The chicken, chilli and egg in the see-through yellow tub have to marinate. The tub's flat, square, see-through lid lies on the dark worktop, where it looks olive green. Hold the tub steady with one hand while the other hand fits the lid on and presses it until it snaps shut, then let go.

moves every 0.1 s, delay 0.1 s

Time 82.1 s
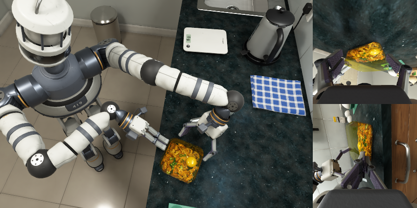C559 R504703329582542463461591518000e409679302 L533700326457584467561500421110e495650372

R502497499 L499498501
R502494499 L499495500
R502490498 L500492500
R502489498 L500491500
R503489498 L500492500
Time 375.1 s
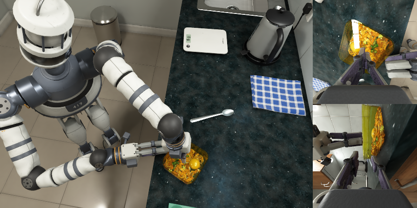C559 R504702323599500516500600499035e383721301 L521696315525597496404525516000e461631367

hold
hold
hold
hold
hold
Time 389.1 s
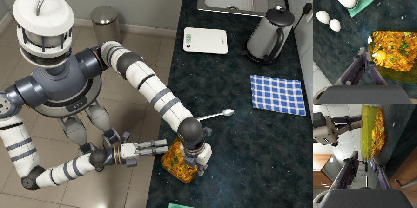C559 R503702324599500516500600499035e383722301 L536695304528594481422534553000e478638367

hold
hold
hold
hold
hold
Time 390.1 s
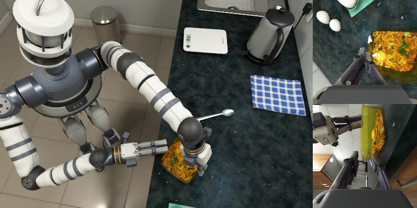C559 R503702324599500516500600499035e383722301 L536695304528594481422534553000e478638367

hold
hold
hold
hold
hold
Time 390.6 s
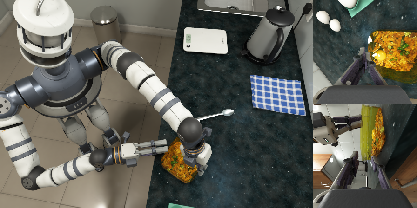C559 R503702324599500516500600499035e383722301 L536695304528594481422534553000e478638367

hold
hold
hold
hold
hold
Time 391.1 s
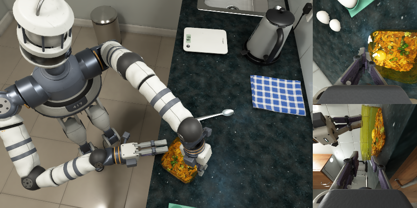C559 R503702324599500516500600499035e383722301 L536695304528594481422534553000e478638367

hold
hold
hold
hold
hold
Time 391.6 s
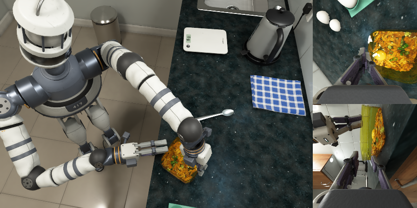C559 R503702324599500516500600499035e383722301 L536695304528594481422534553000e478638367

hold
hold
hold
hold
hold
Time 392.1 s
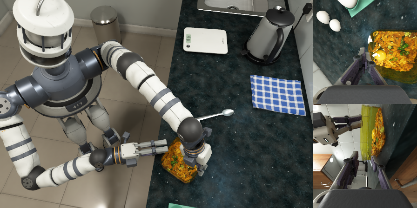C559 R503702324599500516500600499035e383722301 L536695304528594481422534553000e478638367

hold
hold
hold
hold
hold
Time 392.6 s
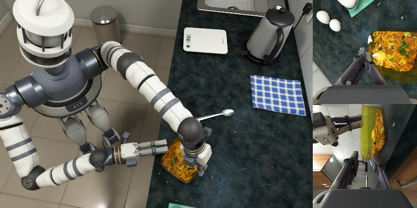C559 R503702324599500516500600499035e383722301 L536695304528594481422534553000e478638367

hold
hold
hold
hold
hold
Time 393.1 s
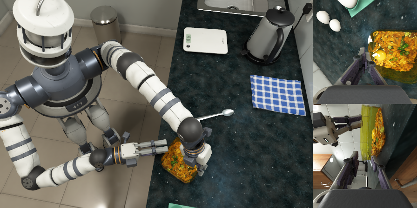C559 R503702324599500516500600499035e383722301 L536695304528594481422534553000e478638367

hold
hold
hold
hold
hold
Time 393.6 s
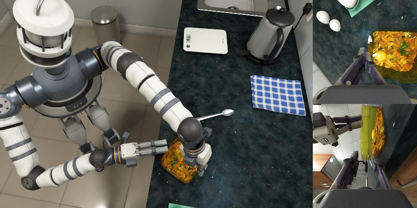C559 R503702324599500516500600499035e383722301 L536695304528594481422534553000e478638367

hold
hold
hold
hold
hold
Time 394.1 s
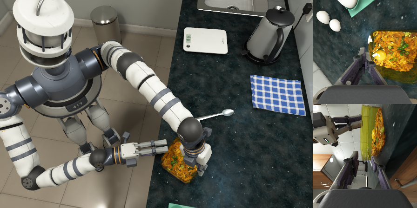C559 R503702324599500516500600499035e383722301 L536695304528594481422534553000e478638367

hold
hold
hold
hold
hold
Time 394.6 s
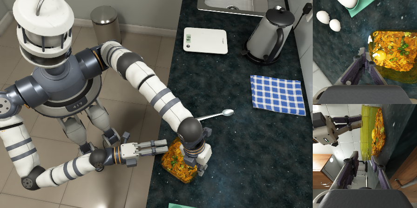C559 R503702324599500516500600499035e383722301 L536695304528594481422534553000e478638367

hold
hold
hold
hold
hold
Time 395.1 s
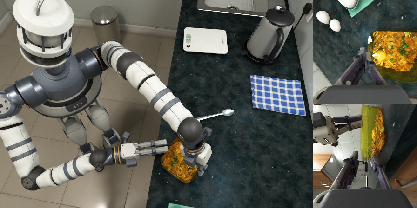C559 R503702324599500516500600499035e383722301 L536695304528594481422534553000e478638367

hold
hold
hold
hold
hold
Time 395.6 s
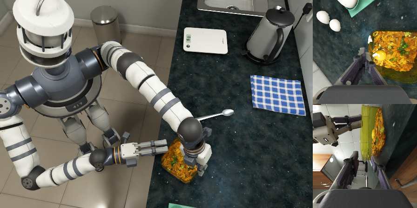C559 R503702324599500516500600499035e383722301 L536695304528594481422534553000e478638367

hold
hold
hold
hold
hold
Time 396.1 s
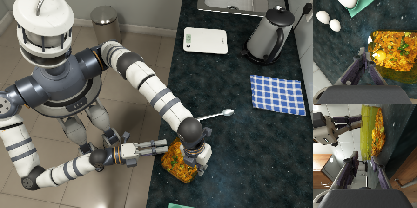C559 R503702324599500516500600499035e383722301 L536695304528594481422534553000e478638367

hold
hold
hold
hold
hold
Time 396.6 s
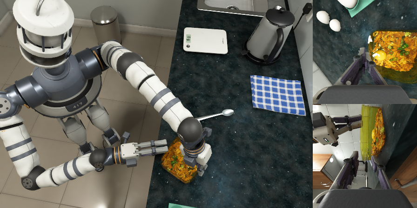C559 R503702324599500516500600499035e383722301 L536695304528594481422534553000e478638367

hold
hold
hold
hold
hold
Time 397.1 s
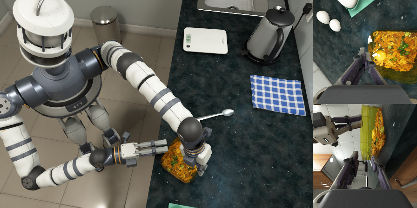C559 R503702324599500516500600499035e383722301 L536695304528594481422534553000e478638367

hold
hold
hold
hold
hold
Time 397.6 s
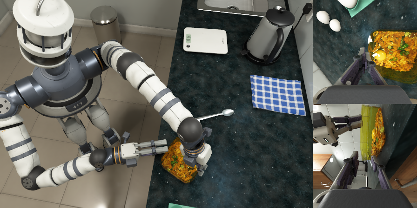C559 R503702324599500516500600499035e383722301 L536695304528594481422534553000e478638367

R499500500500500500465
R493500505 L501505501500498500500
R486500510500501500500 L502504502500496500500
R488499510500507500500 L503504505501493500500
R493497505500513500500 L504504506501491501500
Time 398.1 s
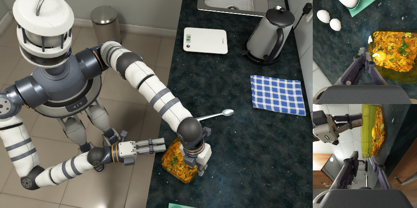C559 R499702326599500515500600499028e381727304 L536695304529594481421534550000e477638367

R496495502500518500500 L505504507501490501500
R497495501500519500500e515530548 L504504507500491500500
R503497505500519499500 L503504505500493500500
R509499508500517499500 L502504504501495500500
R509500507501511500500 L502501502501497500500
